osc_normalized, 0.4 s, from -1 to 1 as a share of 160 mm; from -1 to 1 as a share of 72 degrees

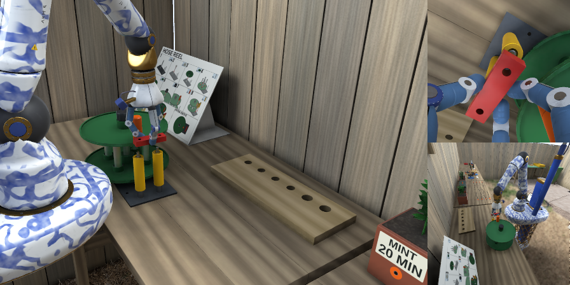R 367 92 181, 1 -5 -100, 5 100 -4, 22, tips 0 -25 147, 12 10 144, -12 10 145. Base. Camera -22 -800 613, 50 75 -42, 84 -55 2

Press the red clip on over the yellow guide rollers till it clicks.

[-0.033, 0.022, -0.047, -0.002, 0.001, 0.019, 0.90, 0.000, 0.000, 0.000, 0.000, 0.000, 0.000, 0.000, 0.000, 0.000, 0.000, 0.000, 0.000]
